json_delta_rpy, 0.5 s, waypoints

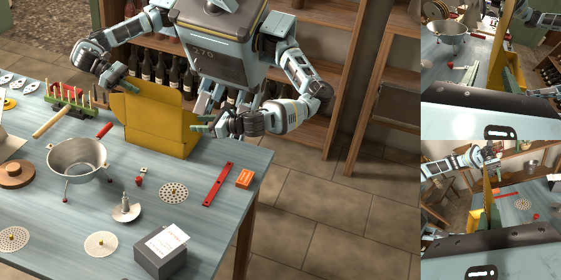R 585 -76 262, -6 95 -30, 100 6 0, 3. L 586 167 205, 7 -95 -30, -100 -7 0, 51. Base. Camera 1820 774 1265, -70 -32 -64, -44 89 5

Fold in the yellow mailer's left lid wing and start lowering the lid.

{"right": {"position": {"x": 0.8, "y": 0.5, "z": -0.8}, "rotation": {"roll": 0.0, "pitch": 0.3, "yaw": -1.2}, "grip": 0.00}, "left": {"position": {"x": -22.8, "y": -35.3, "z": 0.0}, "rotation": {"roll": 0.2, "pitch": 0.0, "yaw": -0.4}, "grip": 0.47}, "base": {"forward": 0.2, "left": -0.5, "turn_left": 0.0}}
